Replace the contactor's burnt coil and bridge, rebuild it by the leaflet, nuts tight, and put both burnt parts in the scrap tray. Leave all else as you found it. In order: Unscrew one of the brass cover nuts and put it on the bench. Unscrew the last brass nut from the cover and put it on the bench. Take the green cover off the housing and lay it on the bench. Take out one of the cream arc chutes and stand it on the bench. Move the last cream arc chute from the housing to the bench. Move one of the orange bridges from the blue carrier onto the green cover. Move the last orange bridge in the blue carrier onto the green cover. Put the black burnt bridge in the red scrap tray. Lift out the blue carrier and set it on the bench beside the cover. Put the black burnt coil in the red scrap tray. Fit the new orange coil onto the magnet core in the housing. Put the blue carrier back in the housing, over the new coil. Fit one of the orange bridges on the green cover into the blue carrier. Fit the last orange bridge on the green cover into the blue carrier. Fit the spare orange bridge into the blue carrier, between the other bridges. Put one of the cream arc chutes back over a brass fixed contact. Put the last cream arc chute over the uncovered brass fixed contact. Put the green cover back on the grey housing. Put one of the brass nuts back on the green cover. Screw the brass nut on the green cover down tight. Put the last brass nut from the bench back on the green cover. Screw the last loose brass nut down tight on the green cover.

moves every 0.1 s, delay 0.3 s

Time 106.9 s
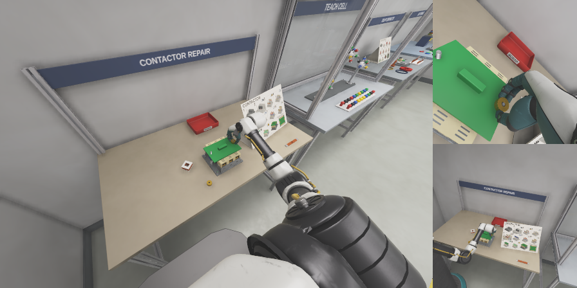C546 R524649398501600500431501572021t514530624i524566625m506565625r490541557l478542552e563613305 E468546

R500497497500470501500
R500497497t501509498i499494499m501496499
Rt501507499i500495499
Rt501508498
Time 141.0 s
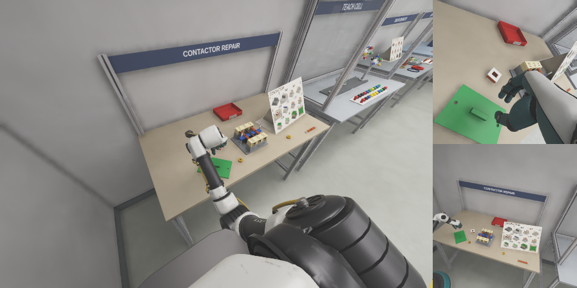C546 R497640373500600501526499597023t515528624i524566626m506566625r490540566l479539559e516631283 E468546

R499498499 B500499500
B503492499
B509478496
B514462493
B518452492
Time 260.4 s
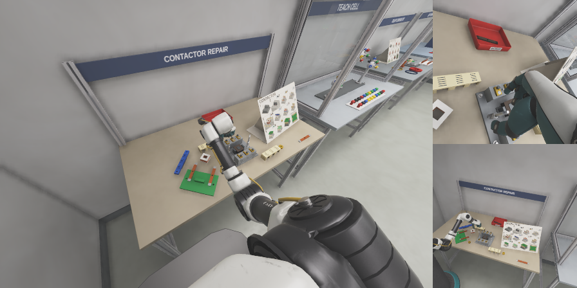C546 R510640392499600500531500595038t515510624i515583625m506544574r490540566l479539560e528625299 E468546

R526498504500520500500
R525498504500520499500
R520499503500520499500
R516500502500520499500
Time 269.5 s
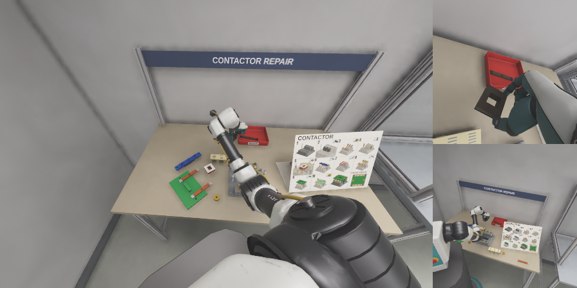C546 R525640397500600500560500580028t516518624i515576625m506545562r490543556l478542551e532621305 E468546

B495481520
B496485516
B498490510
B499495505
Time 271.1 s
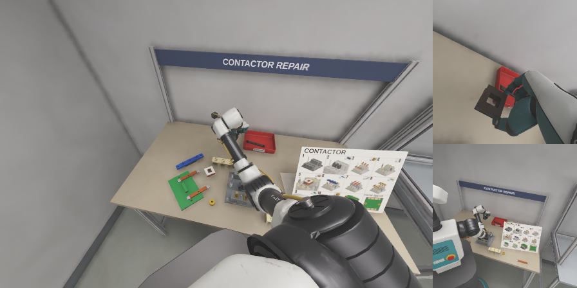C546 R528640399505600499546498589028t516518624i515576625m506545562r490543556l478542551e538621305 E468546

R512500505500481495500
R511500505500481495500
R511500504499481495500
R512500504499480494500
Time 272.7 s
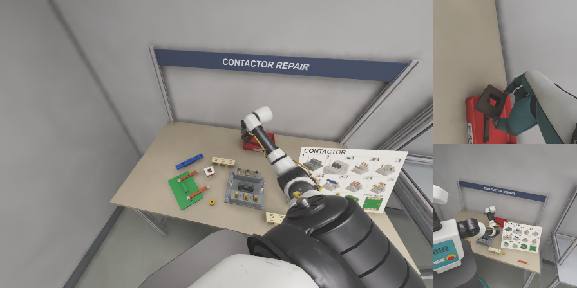C546 R548645409531594513443508581028t516518624i515576625m506545562r490543556l478542551e565610308 E468546

R512500505499480495500
R512500504499481494500
R512500504499481494500
R512500504499481494500
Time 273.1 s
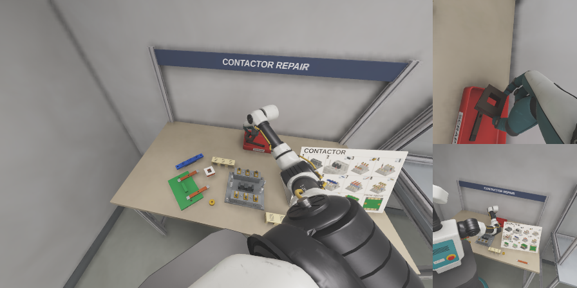C546 R553646412533592520424514563028t516518624i515576625m506545562r490543556l478542551e567606310 E468546

R511500504499481495500
R507498501499487497500
hold
R500497498
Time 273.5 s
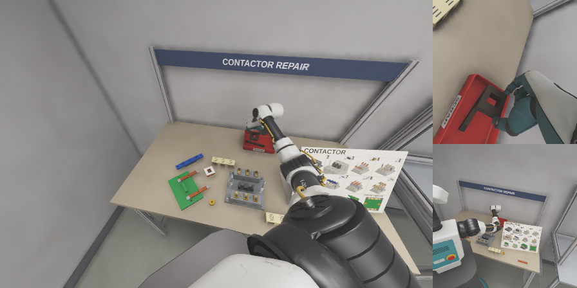C546 R558647415534590527411521541028t516518624i515576625m506545562r490543556l478542551e566602315 E468546

hold
hold
R500498498501506502500
R500498499502511505500
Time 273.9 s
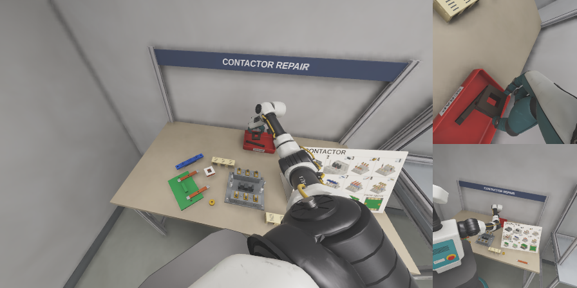C546 R560648415533589530408524530028t516518624i515576625m506545562r490543556l478542551e565600317 E468546

R501498499503514507500
R502497499504514507500
R502498498504514507500
R501498498504513507500
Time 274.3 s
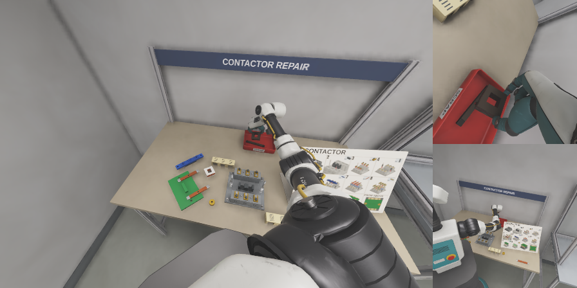C546 R560648416532590529409521537028t516518624i515576625m506545562r490543556l478542551e566601316 E468546

R500498499
R500497499501503502500
hold
Rt501532491
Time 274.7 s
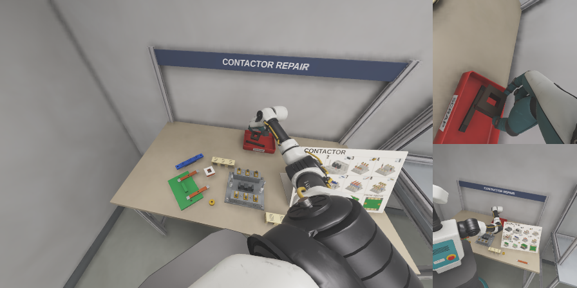C546 R561648416529592528417510554028t516518624i515576625m506545562r490543556l478542551e571602311 E468546

hold
R499504498
R498515498
R497524498501500500500
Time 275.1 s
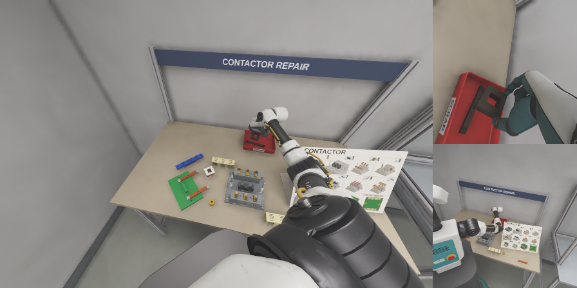C546 R561648416528592528418508557028t516518624i515576625m506545562r490543556l478542551e571602311 E468546

R498529498
R499527498
R499521499
R499513499
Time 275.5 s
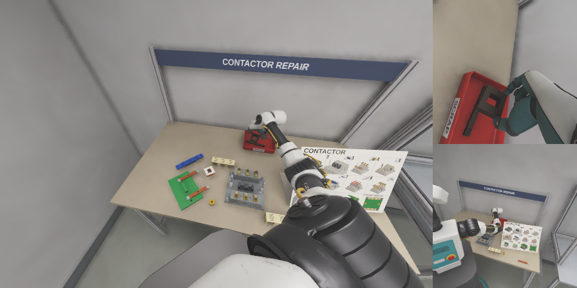C546 R561654416528592528418508557028t515518624i515576625m506545562r490543556l478542551e569604311 E468546

R499510498
R500507497
hold
hold
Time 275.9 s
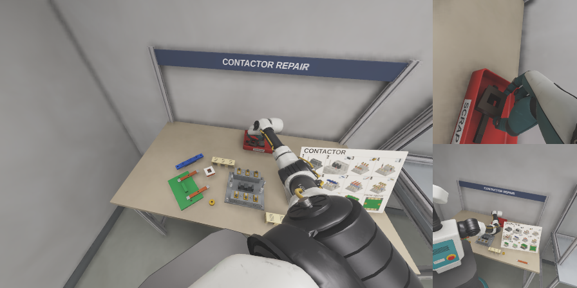C546 R560664416528592528418507557028t515518624i516576625m506545562r490543556l478542551e565607311 E468546

hold
R499498498t501517497i501483497
Rt501500500i500499500
Rt500498500i500502500
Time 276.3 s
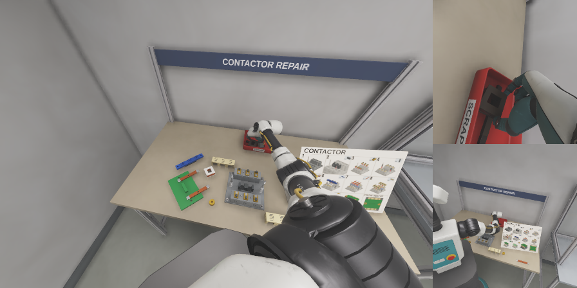C546 R561666416528592529418507557028t515518624i515576625m506545562r490543556l478542551e564607311 E468546

Rt500497500i501504500
Rt500493500i501507500m500499503r500499502l500499501
Rt500494500i500505500m500499507r500497503l501497503
Rt500497500i499501500m500498507r500498506l500499504
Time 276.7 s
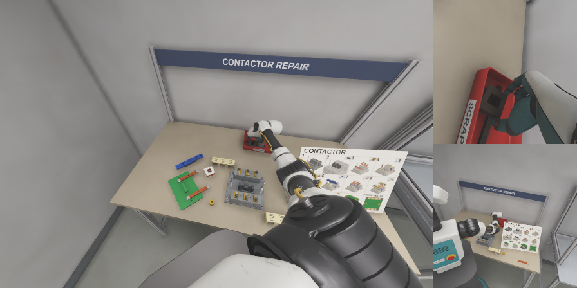C546 R561667416528592529418507557031t515515625i515578625m506545562r490543556l478542551e564607312 E468546

Rt500501500m500499507r500499504l500499503
Rm500500505r500500503l501499506
Rr500500502
R500494499m500501502r500500502
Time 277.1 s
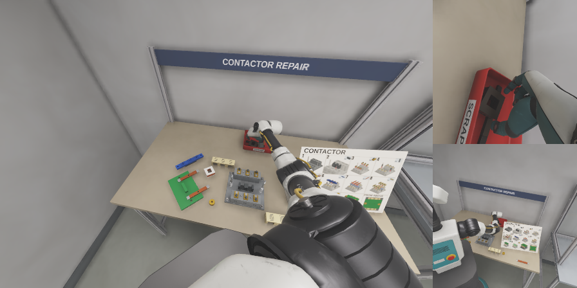C546 R561666416528592528418507557038t515510625i515583625m506543568r490540559l478540553e564607312 E468546

R500486499r500500502
R500474498r500500502
R500464498r500500502
R499458498
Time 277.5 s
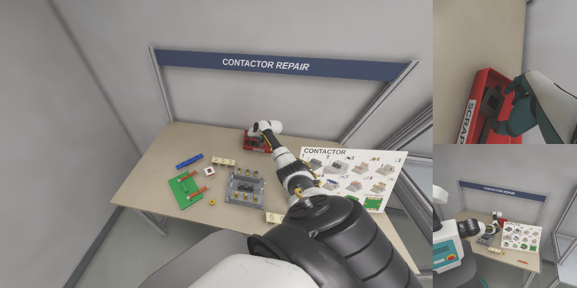C546 R561666416528592528418507557037t515511625i515582625m506543573r490540563l479539559e564607312 E468546

R499454499
R499458498
R499465498
R499477498
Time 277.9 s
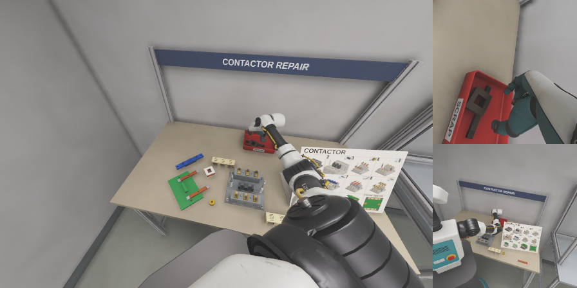C546 R561654416528592529418507557037t515511625i515582625m506544574r490540565l479539559e569605311 E468546

R500488499
hold
hold
hold
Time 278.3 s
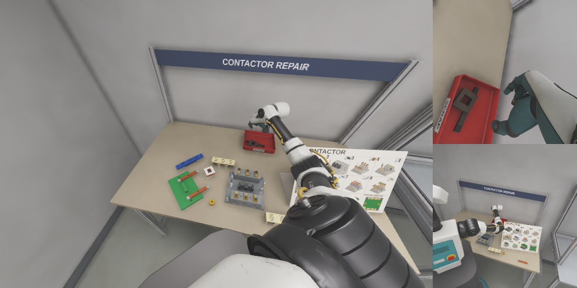C546 R560641416528592529418507557037t515511625i515582625m506544574r490540566l479539559e574600311 E468546

R494498493497505504500
R488498487495510508500
R485497482494513510500
R485497482494514510500
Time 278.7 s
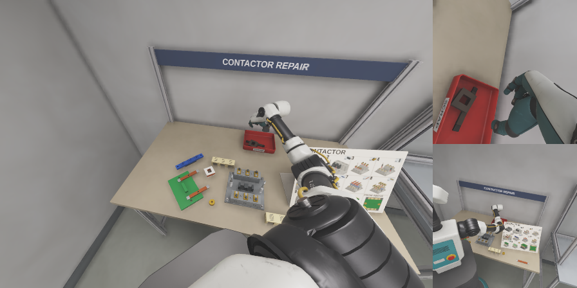C546 R561640416528592528418507557037t515511625i515582625m506544574r490540566l479539559e574600311 E468546

R485497482493514510500
R484498482493514511500
R484498482493514511500
R485498482493513510500
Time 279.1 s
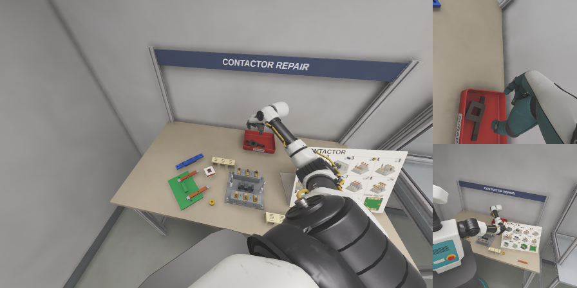C546 R555640409519597516429502571037t515511625i515582625m506544574r490540566l479539559e577601308 E468546

R486498484494512510500
R488498486495511509500
R492498491496507505500
R497498495
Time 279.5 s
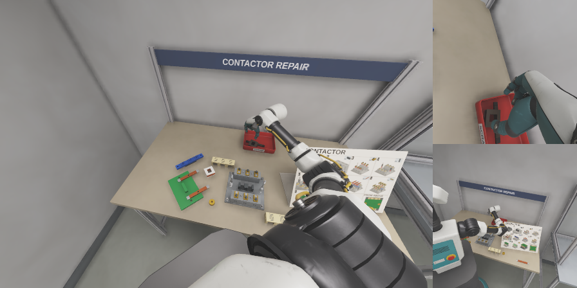C546 R548640402507600504443500582037t515511625i515582625m506544574r490540566l479539559e581600305 E468546

hold
hold
hold
hold
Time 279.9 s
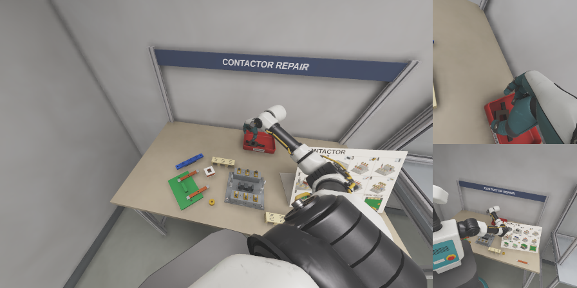C546 R545640399500600500451501587037t515511625i515582625m506544574r490540566l479539559e583600303 E468546

hold
R499499500
hold
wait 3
B501505495
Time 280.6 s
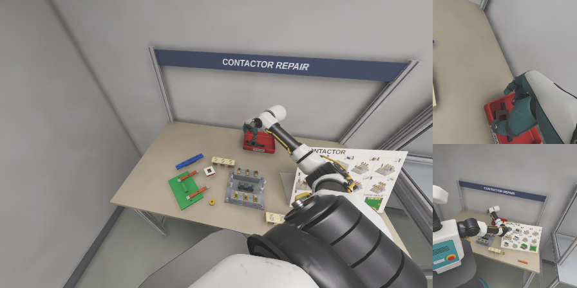C546 R545640399500600500450501587037t515511625i515582625m506544574r490540566l479539559e583600303 E468546

B504513486
B507523476
B509531466
B512540457
B515548449
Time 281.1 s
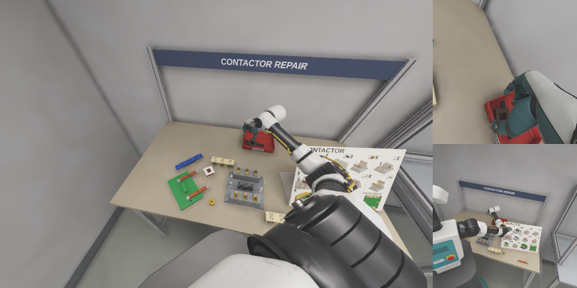C546 R545640399500600500450500587037t515511625i515582625m506544574r490540566l479539559e581600303 E468546

B518554442
B520560434
B522564430
B523567428
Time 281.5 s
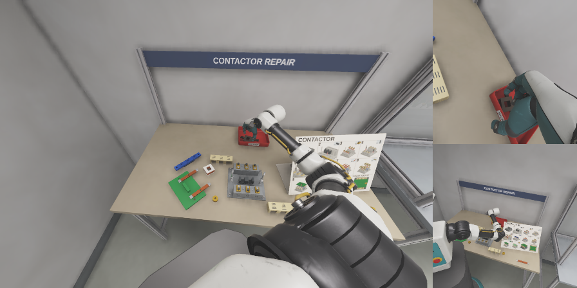C546 R544640399500600500450500587037t515511625i515582625m506544574r490540566l479539559e582600303 E468546

B524569425
B523568425
B523567426
B522565429
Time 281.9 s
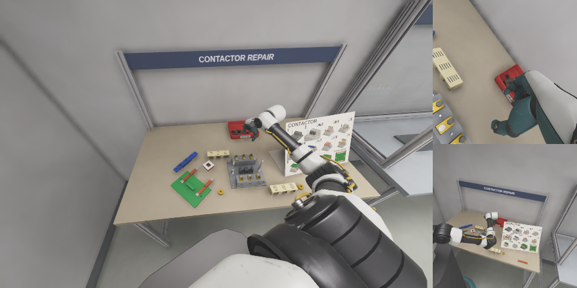C546 R545640399500600500450500587037t515511625i515582625m506544574r490540566l479539559e582600304 E468546

B521562433
R499499501 B518556439
B516551445
B514543453
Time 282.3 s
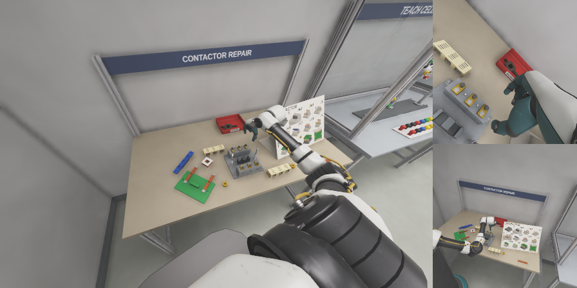C546 R546640400500600500450500587037t515511625i515582625m506544574r490540566l479539559e583600304 E468546

B511535461
B508526471
B505517482
B502508492
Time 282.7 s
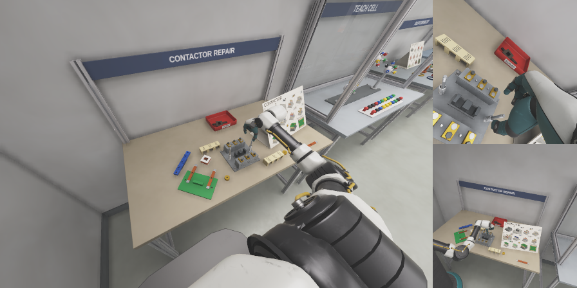C546 R546640400500600500450500587037t515511625i515582625m506544574r490540566l479539559e584600304 E469546

hold
hold
hold
hold
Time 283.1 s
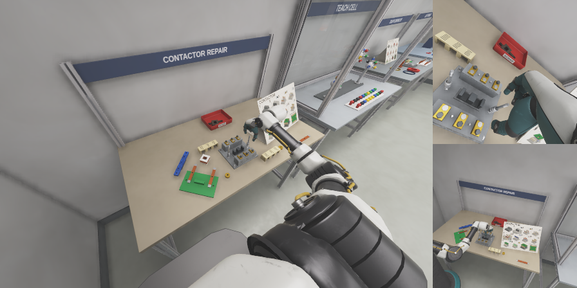C546 R547640400501600500450501587037t515511625i515582625m506544574r490540566l479539559e585600304 E469546

hold
R489498496500504500500t500499500i500501500
R480499493500509500500
R467499490500514500500
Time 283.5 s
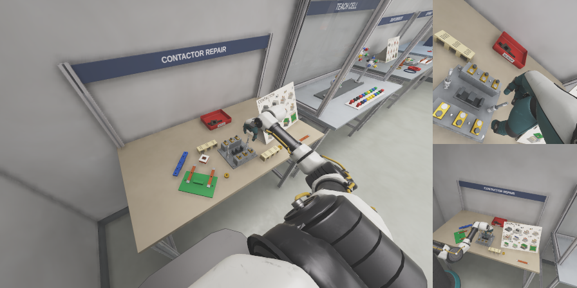C546 R545640399500600500450500587037t515511625i515582625m506544574r490540566l479539559e583600303 E468546

R459498488500517500500
R454498487500519500500
R452498486500520499500
R452498486500520499500
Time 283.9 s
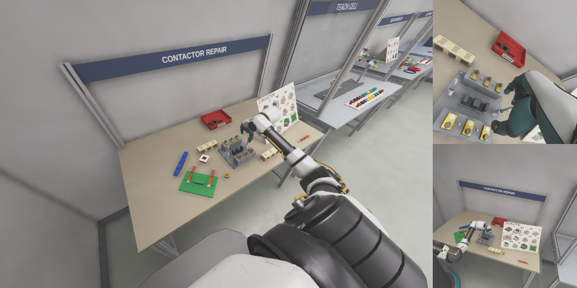C546 R539640397500600500460500592038t515511625i515583625m506544574r490540566l479539559e578606302 E469546

R452498486500520500500
R453499486500520500500
R453499486500519499500
R453499486500519499500
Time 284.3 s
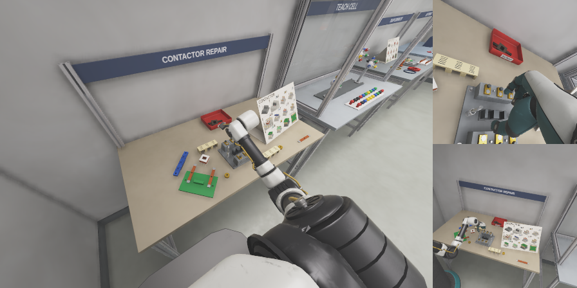C546 R521640393500600500486500599038t515510625i515583625m506544574r490540566l479539559e554621300 E468546

R454499486500520499500
R461502487500520499500
R468505489501519500500
R476515492501512500500
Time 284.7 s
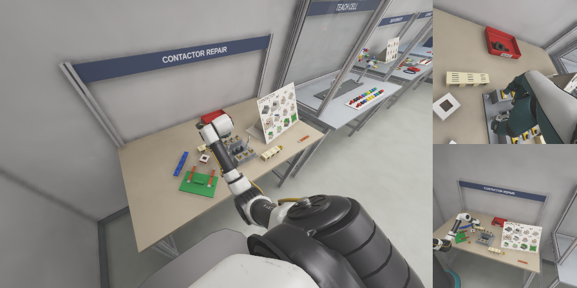C546 R502640388500600500513500599038t515510625i515583625m506544574r490540566l479539559e524626296 E468546

R481525494
R490535495
R496538497500500500500
R499535498
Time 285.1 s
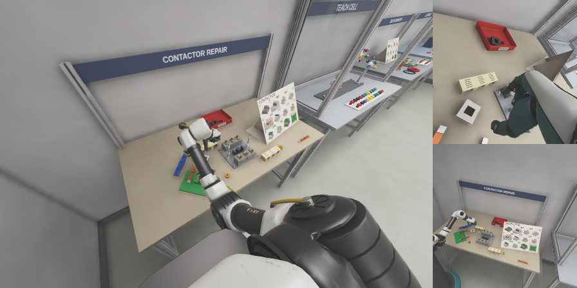C546 R489643384500600501537500593038t515510625i515583625m506544574r490540566l479539559e507624291 E468546

R500527499
R500514499
R500505499
hold
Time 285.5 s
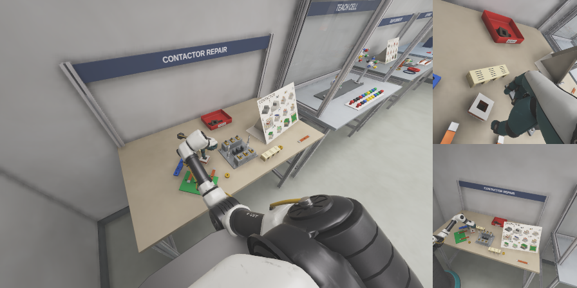C546 R486658383500600500538500593038t515510625i515583625m506544574r490540566l479539559e507626288 E468546

hold
R500507499
R500516499
R501520499
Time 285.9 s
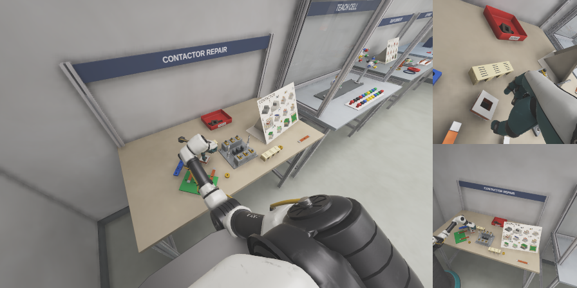C546 R486662383500600500538500593038t515510625i515583625m506544574r490540566l479539559e508627287 E468546

R500517499
R500513499
R499509498
R500504499
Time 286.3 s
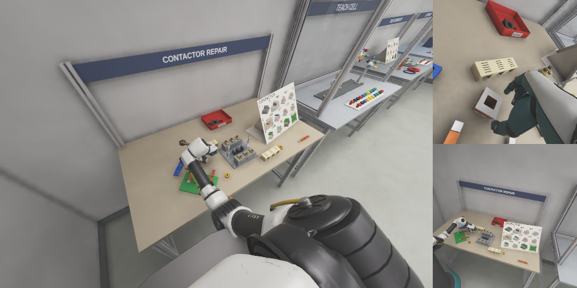C546 R486668383500600500537500593038t515510625i515583625m506544574r490540566l479539559e509627287 E468546

hold
hold
R499498499
hold
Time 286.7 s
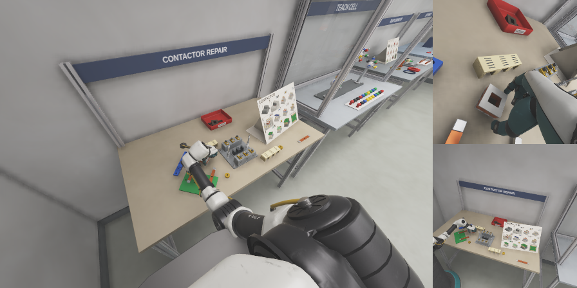C546 R486672383500600500537500593038t515510625i515583625m506544574r490540566l479539559e509627286 E468546

Rt500511500i500488500
Rt500512500
Rt500511500i500489500
Rt500504499i501493499
Rt501516497i502481496m500500498r500501498l500501498
Rt502528493i504471491m500500497r500500497l500500497
